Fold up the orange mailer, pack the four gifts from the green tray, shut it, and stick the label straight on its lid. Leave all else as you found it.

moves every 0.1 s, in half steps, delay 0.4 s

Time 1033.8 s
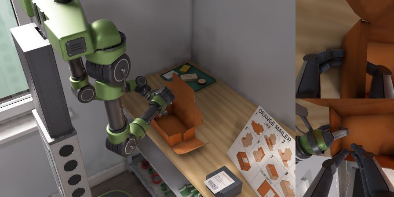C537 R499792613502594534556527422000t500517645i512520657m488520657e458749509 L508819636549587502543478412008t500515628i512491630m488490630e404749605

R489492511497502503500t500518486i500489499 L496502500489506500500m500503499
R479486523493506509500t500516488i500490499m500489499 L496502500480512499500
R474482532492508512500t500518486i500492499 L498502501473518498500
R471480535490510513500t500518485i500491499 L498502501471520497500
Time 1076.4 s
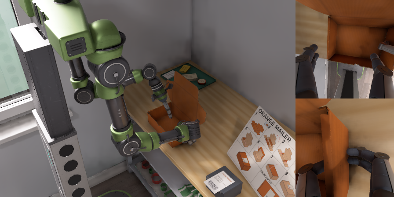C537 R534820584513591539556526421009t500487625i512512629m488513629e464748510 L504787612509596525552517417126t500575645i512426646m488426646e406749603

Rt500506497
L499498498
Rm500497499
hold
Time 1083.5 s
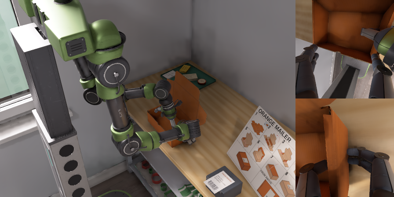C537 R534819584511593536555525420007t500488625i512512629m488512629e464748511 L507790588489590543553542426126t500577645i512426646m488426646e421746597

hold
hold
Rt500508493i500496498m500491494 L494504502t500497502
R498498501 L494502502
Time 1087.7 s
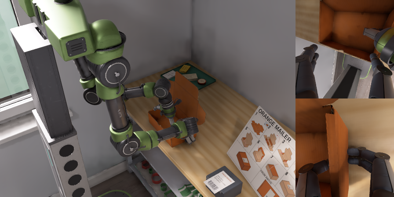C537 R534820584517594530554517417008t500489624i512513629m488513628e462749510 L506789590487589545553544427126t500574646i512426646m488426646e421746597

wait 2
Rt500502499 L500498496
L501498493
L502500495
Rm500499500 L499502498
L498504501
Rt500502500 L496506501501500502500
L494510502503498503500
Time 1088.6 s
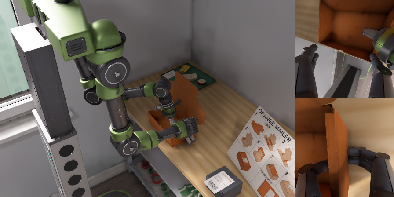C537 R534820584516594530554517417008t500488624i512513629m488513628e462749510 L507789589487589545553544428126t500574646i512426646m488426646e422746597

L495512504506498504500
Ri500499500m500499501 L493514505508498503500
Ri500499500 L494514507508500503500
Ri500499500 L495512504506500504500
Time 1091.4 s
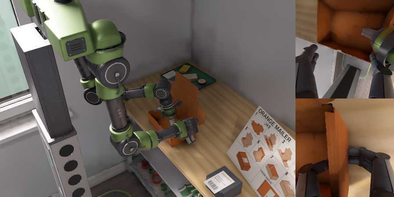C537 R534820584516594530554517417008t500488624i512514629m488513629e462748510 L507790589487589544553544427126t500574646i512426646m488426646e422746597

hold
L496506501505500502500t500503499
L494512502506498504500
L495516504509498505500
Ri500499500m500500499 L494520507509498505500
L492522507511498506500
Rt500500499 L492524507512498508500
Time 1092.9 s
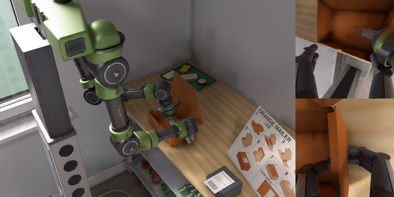C537 R533820584516594529554516417009t500488624i512514630m488514629e463748510 L507791589487588545553545428126t500575645i512426646m488426646e422746597

hold
R503500501i500499499
hold
Lt500502500
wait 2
Rt500491502i500509500m500509501 L495510504507498506500t500495500i500505500m500505500
Rt500477506i500519501m500519502 L494496502503498501500
Rt500475507i500521502m500521503 L488478513
Rt500485504i500513502m500514502 L480456525501500497500t500499500i500501500m500501500
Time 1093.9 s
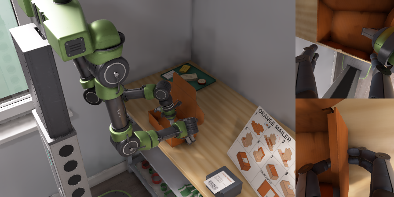C537 R534820584516594529554516417009t500488624i512514629m488513629e463748511 L507791589487588545553545428126t500575646i512426646m488426646e422746597

Rt500495501m500506501 L465452546498498494500t500496501i500505501m500505501
L450460568491498489500t500499499i500501500m500501500
R496498500 L439470589487496484500
R498498501 L433478602483494479500t500501499i500498500m500498500
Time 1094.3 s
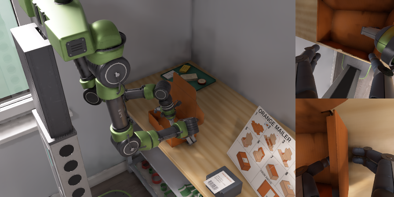C537 R535820584516594529554517417046t500467631i512531631m488530631e463749511 L506790590487588545554544428122t500571646i512431647m488431646e420747598

R498492501 L432482609482494477500
R498480501502502499500 L430486610482492477500i500499500m500499500
R497456497 L432486609484492476500
R493434494 L434488609485488478500
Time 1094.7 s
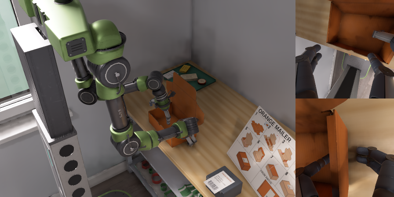C537 R534820584516594529554517417051t500465631i512533632m488533632e463748510 L498783602493592539558536427119t500569645i512433647m488433647e407749602

R493418492 L440488608485486480500
R493412492 L446490608489484483500
R494412485502496495500 L451492608490480485500
R496410478506488489500 L453494609490478487500
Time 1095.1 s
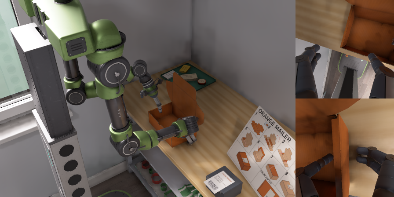C537 R534815584516594530553517417051t500465631i512533632m488533632e461749509 L487781621504596528565519426121t500570645i512432647m488432647e391748599

R497406465513478480500 L455494609488478487500
R498402453519468473500 L455494609489478489500
R499400444521464466500 L454494607489478489500
R500402442522462463500 L455494609489476489500
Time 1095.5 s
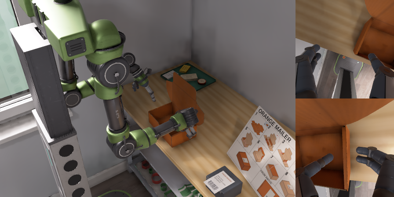C537 R533801582518593531554517418051t500465631i512533632m488533632e457749507 L478779639512597521573505432121t500570645i512432647m488432647e389748594

R500402440523462461500 L455494609489476489500
R500402442525464460500 L457494603491478489500
R500400442526466457500 L469496573493484494500
R499406444524470458500 L483496537
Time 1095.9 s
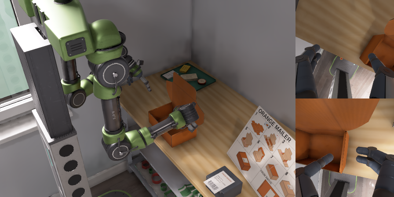C537 R533784575526586544570515430051t500465631i512533632m488533632e451748505 L471778657517597515581495442121t500570645i512432647m488432647e396748595

R499434460518480469500
R499464477
L499498498502500499500
hold
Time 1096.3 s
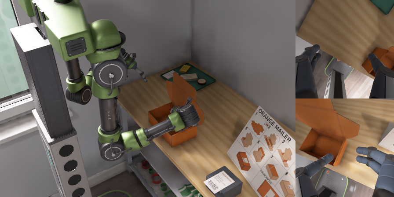C537 R533767566534571562585505448051t500465631i512533632m488533632e447748505 L465778673521597512587487452121t500570645i512432647m488432647e400749601

R500500500499500498500
hold
hold
hold
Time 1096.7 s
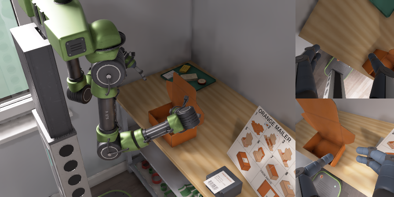C537 R534760562536564568589499454051t500465631i512533632m488533632e447748506 L465777674521597512587487453121t500570645i512432647m488432647e400749601

hold
hold
R497500497 L499500498
hold
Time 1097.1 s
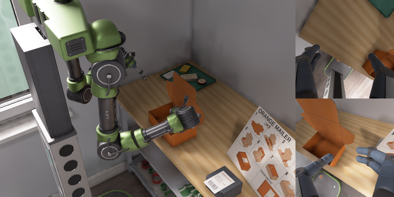C537 R534761562537564568589498454051t500465631i512533632m488533632e446748506 L465777674521597513587487453121t500570645i512432647m488432647e400749601

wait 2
R499498498 B500501499
B501506492
B502515479
L498500501 B503526465
B505536452
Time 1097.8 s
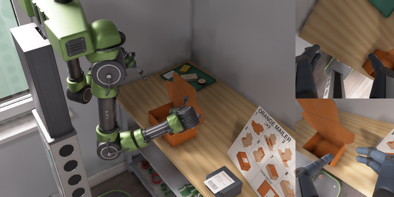C537 R533761562537564568589498454051t500465631i512533632m488533632e446748506 L465777674521597513587487453121t500570645i512432647m488432647e400749601

B507544441
B508549434
B508551430
B508551429
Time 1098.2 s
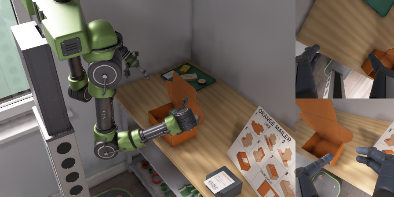C537 R532761559542563565585498447051t500465631i512533632m488533632e438748512 L472777676522597511583488446121t500570645i512432647m488432647e402749612

B508550431
B508546437
B506539446
B504531458
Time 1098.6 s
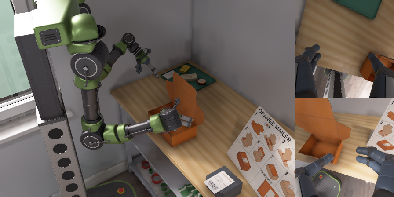C537 R524760556554564555572498431051t500465631i512533632m488533632e424748529 L490777683524597506571487430121t500570645i512432647m488432647e409749633

B503521471
B502510485
hold
hold
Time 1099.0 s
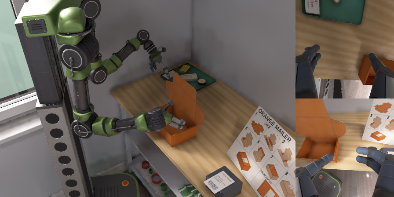C537 R518760554563564544558498419051t500465631i512533632m488533632e415748544 L507778685524597501557487419121t500570645i512432647m488432647e418749649

hold
hold
hold
hold
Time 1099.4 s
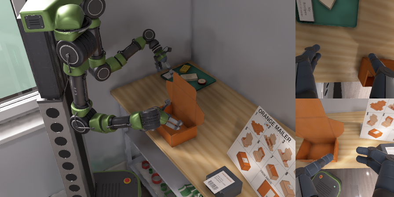C537 R517761553565564541555498417051t500465631i512533632m488533632e414748546 L511777684524597501553487416121t500570645i512432647m488432647e419749651

hold
hold
hold
L528494532498476505500
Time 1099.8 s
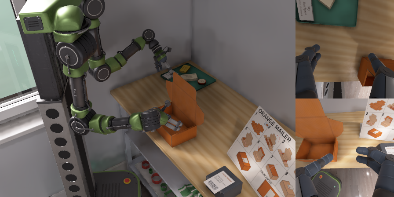C537 R517760553565564541555498417051t500465631i512533632m488533632e414748546 L511777684524597501554487417121t500570645i512432647m488432647e419749651

L560490569494452511500
L584488596493434514500
L591486603491430514500
L592486605493428516500
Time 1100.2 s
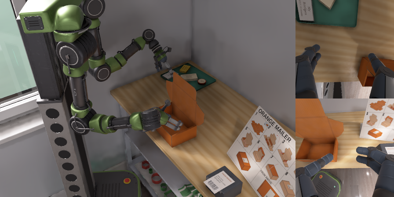C537 R517761553565564542555498417051t500465631i512533632m488533632e414748546 L511777684524597501554487417121t500570645i512432647m488432647e420749652

L591484603493428516500
L591484603493428516500
L591484603493426514500
L592484605493426514500
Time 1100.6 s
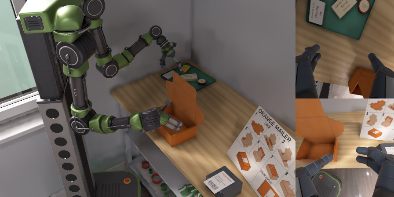C537 R517761553565564541555498417051t500465631i512533632m488533632e414748546 L525776699515599503581490442121t500570645i512432647m488432647e436747663

L587484599494430513500
L561486570497452510500
L530490537500474504500
hold
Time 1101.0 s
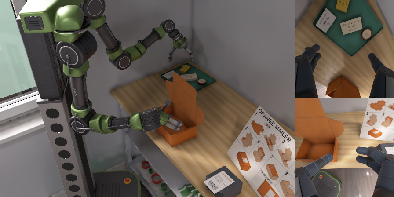C537 R517760553565564542555498417051t500465631i512533632m488533632e414748546 L540774717503600502598497481121t500570645i512432647m488432647e454740674

L498496501
hold
hold
R500504500 L499502498
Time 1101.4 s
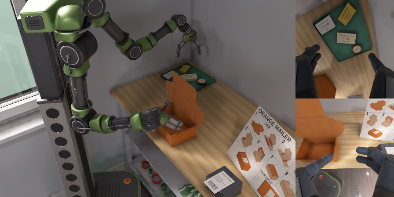C537 R517761553565564541555498417051t500465631i512533632m488533632e413748546 L550772728497600499600503508121t500570645i512432647m488432647e463734680

R500514500e502514499 L499512498e502512499
R499528498e502530499 L499528498e502528499
R497544499e502544499 L497544499e502544499
R497556499e500550500 L497556499e500552500
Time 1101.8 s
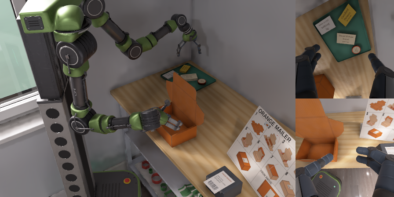C537 R517760553565564541555498417051t500465631i512533632m488533632e413748546 L550772728497600500600503508121t500570645i512432647m488432647e463734680

R497562499e498552501 L497562499e499554498
R497560499e500552500 L497558499e500554500
R497554499e502554499 L497554499e502552499
R497552499e502554499 L497550499e502552499
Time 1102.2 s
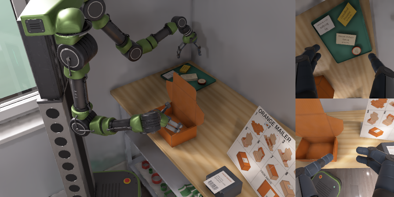C537 R517766553565564541555498417051t500465631i512533632m488533632e413754546 L550778728497600500600503508121t500570645i512432647m488432647e463740680

R497550499e502554499 L497548499e502552499
R499552498e502554499 L499550498e502552499
R499552498e502554499 L499550498e502552499
R499552498e502554499 L499550498e502552499
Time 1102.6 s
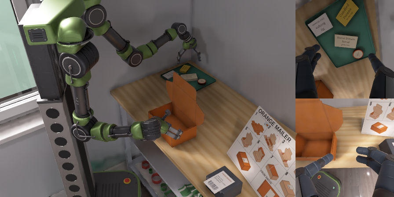C537 R517776553565564541555498417051t500465631i512533632m488533632e413763546 L550788728497600500600503508121t500570645i512432647m488432647e463749680

R497552499e502554499 L497550499e502552499
R497546499e504554499 L497544499e503552501
R497534499e506550498 L497534499e503546501
hold
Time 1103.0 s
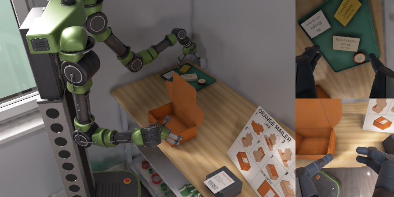C537 R517785553565564541555498417051t500465631i512533632m488533632e413772546 L550797728497600500600503508121t500570645i512432647m488432647e463758680

hold
hold
hold
L500522500
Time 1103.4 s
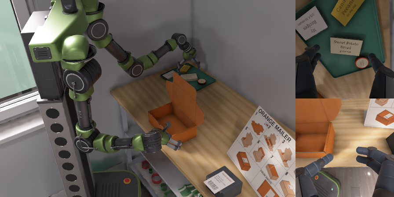C537 R517793553565564542555498417051t500465631i512533632m488533632e414780546 L550804728497600500600503508121t500570645i512432647m488432647e463766680

L504542499500502500500
L504556499
L502556499
L499548498
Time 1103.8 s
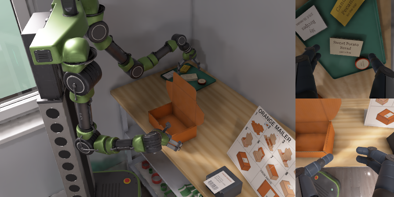C537 R517793553565564542555498417051t500465631i512533632m488533632e414780546 L550805728498600500600503508121t500570645i512432647m488432647e463766680

L497538499
L497522499
L497510499
hold
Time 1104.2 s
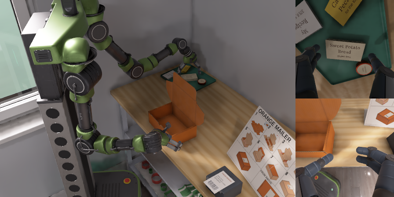C537 R517793553565564541555498417051t500465631i512533632m488533632e414780546 L551814728497600499600503508121t500570645i512432647m488432647e463767680

hold
hold
Lt500491500i500508500m500508500
Lt500488500i500511500m500512500
